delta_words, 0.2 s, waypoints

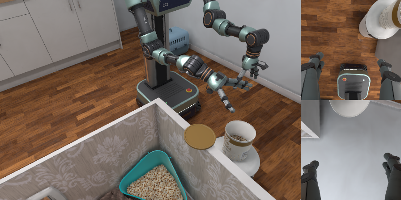R 315 545 590, 73 34 -59, 63 0 78, 126, tips 0 -85 140, 12 84 141, -12 84 141. L 435 644 825, 0 100 0, -83 0 -55, 126, tips 0 75 145, 12 -74 147, -12 -74 147. Camera 1277, -6 66 75, 100 9 0

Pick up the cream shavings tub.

R down 21t500500500i500500500m500500500 L down 21 tipaway 0
